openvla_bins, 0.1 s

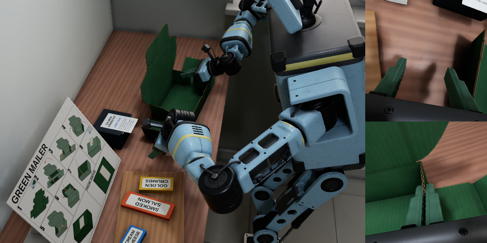R 6 -193 1831, -86 15 49, 30 -63 72, 2. L -93 90 1519, -42 44 79, 30 -76 58, 58. Base. Camera 1982, 2 -74 -67

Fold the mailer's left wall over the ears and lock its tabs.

128 129 128 130 129 127 1 130 127 138 128 129 129 133 128 128 128
